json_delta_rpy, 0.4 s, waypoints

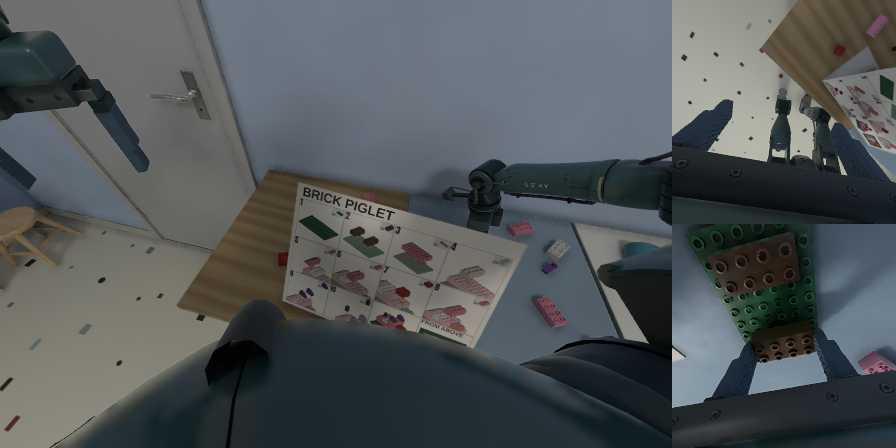R 406 -499 801, -17 -19 -97, 72 -69 0, 62. L 407 199 1186, 0 0 -100, 0 -100 0, 110. Base. Head -15 50. Camera 104 -20 1367, 62 -17 -77, -26 -97 0

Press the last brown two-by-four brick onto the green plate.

{"right": {"position": {"x": -3.1, "y": 0.9, "z": -5.1}, "rotation": {"roll": 0.0, "pitch": 0.0, "yaw": -0.4}, "grip": 0.48}, "left": {"position": {"x": 0.1, "y": -0.2, "z": 0.2}}, "head": {"pan": 0.1, "tilt": -0.1}}
